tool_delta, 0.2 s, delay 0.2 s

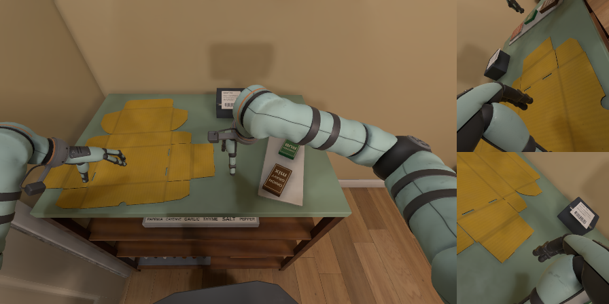R 6 407 321, -11 96 -26, -18 23 95, 81, tips 13 -10 103, 18 89 104, 3 90 105. L -333 456 317, -7 99 12, -81 1 -58, 81, tips 13 10 103, 18 -89 104, 3 -90 105. Base. Camera 536, 1 76 65, 100 -1 0

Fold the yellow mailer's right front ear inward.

R581475495490488488500 L500501500 B500500500
